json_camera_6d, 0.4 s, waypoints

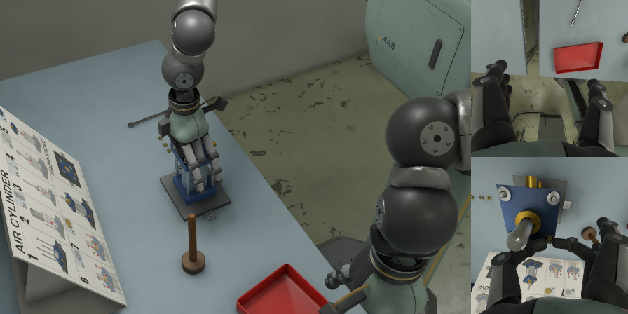R -103 4 1159, -3 70 72, 61 58 -53, 6, tips 0 -13 129, 23 80 144, 0 11 131, -23 82 143. L 170 218 711, -3 69 72, -47 -65 60, 126, tips 0 76 145, 23 -74 147, 0 -74 147, -23 -74 147. Base. Camera 996, 4 -69 -72
{"right": {"position": [-0.103, 0.004, 1.159], "rotation": [0.789, -0.421, 0.448, 0.614, 0.581, -0.535], "gripper": 0.006, "thumb": [0.000, -0.013, 0.129], "index": [0.023, 0.080, 0.144], "middle": [0.000, 0.011, 0.131], "ring": [-0.023, 0.082, 0.143]}, "left": {"position": [0.170, 0.218, 0.711], "rotation": [-0.880, 0.321, -0.350, -0.474, -0.647, 0.598], "gripper": 0.126, "thumb": [0.000, 0.076, 0.145], "index": [0.023, -0.074, 0.147], "middle": [0.000, -0.074, 0.147], "ring": [-0.023, -0.074, 0.147]}, "base": [0.000, 0.000, 0.000]}

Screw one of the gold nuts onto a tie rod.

{"right": {"position": [-0.102, 0.004, 1.159], "rotation": [0.120, -0.713, 0.691, 0.992, 0.108, -0.060], "gripper": 0.008, "thumb": [0.000, -0.014, 0.129], "index": [0.023, 0.084, 0.142], "middle": [0.000, 0.012, 0.131], "ring": [-0.023, 0.085, 0.142]}, "left": {"position": [0.170, 0.218, 0.711], "rotation": [-0.880, 0.321, -0.350, -0.474, -0.647, 0.597], "gripper": 0.126, "thumb": [0.000, 0.076, 0.145], "index": [0.023, -0.074, 0.147], "middle": [0.000, -0.074, 0.147], "ring": [-0.023, -0.074, 0.147]}, "base": [0.000, 0.000, 0.000]}
